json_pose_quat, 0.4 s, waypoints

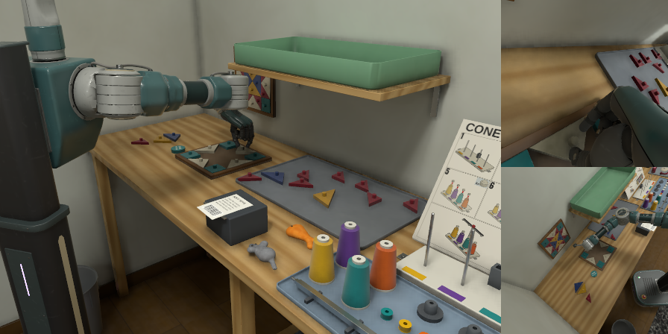R 648 -261 40, 1 0 -100, -5 -100 0, 12, tips 15 27 125, 15 65 125, 6 44 71, -10 40 65, -21 39 59. Base. Camera -732 -727 558, 88 28 -39, 29 -96 -3
{"arm": {"position": [0.648, -0.261, 0.040], "rotation": [0.001, -1.000, 0.024, -0.003], "gripper": 0.012, "thumb": [0.015, 0.027, 0.125], "index": [0.015, 0.065, 0.125], "middle": [0.006, 0.044, 0.071], "ring": [-0.010, 0.040, 0.065], "little": [-0.021, 0.039, 0.059]}, "base": [0.000, 0.000, 0.000]}

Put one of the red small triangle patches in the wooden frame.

{"arm": {"position": [0.608, -0.324, 0.066], "rotation": [0.001, -0.991, -0.134, -0.003], "gripper": 0.013, "middle": [0.007, 0.044, 0.074], "ring": [-0.010, 0.040, 0.066]}}
